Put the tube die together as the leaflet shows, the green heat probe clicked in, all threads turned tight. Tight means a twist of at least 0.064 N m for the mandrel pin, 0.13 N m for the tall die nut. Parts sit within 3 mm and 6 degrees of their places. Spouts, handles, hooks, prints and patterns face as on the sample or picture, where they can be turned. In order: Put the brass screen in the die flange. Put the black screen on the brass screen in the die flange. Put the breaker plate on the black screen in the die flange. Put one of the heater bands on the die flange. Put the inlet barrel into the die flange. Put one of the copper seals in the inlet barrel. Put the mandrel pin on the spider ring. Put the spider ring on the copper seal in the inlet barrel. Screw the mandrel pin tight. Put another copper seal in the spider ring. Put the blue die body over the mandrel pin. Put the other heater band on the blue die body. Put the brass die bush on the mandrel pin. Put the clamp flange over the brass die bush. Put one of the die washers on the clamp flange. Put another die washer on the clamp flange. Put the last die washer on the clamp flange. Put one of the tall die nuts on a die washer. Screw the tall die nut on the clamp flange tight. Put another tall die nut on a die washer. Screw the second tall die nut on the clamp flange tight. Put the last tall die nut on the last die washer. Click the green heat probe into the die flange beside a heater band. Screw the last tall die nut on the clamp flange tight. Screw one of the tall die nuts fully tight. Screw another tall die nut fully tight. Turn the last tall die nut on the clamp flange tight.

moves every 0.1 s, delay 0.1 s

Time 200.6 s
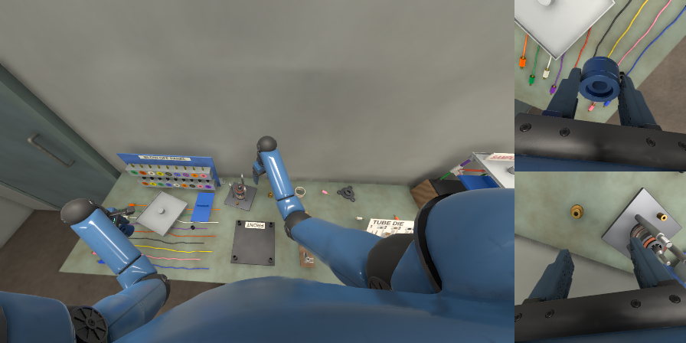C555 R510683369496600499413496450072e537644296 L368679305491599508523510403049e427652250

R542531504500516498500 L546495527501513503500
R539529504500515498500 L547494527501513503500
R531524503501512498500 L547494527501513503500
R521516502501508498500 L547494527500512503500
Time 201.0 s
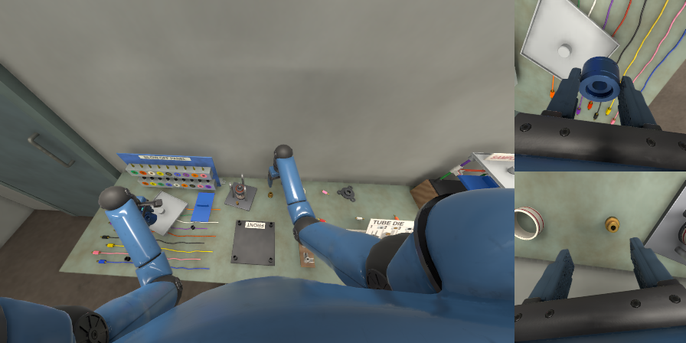C555 R529696371499600499404498473072e545647294 L389678317488599511502512401049e435654250

R512508501500505499500 L547494526500512503500
L546494526500513502500
L546494527500513502500
L547494527500513503500
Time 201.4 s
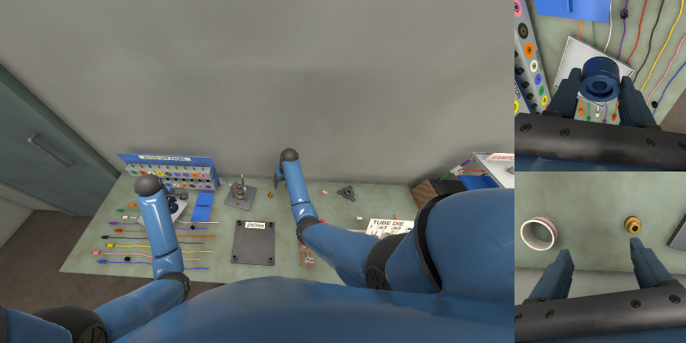C555 R535701372500600499402500481072e546647293 L409676329486598514483511402049e440654253

L547494526500513503500
L548495526500512503500
L548495526500512503500
L547496526500512503500
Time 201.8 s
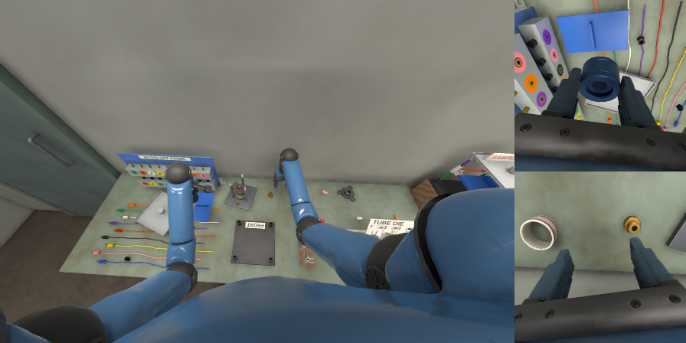C555 R535701372500600500402500481072e546647293 L430674341484597516464509407049e445652260

L547497526500512504500
L547498526500512504500
L548500526500513503500
L548502525499513503500
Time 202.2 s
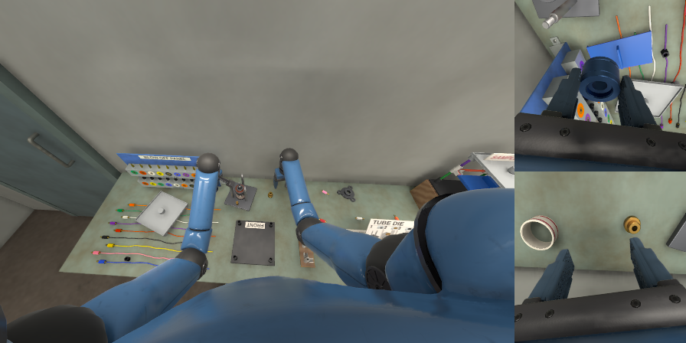C555 R535701372500600500402500481072e546647293 L451673353481597518447506416049e452648269

L546505524499512503500
L542508522499511503500
L534508518500510503500
L522505512500507502500
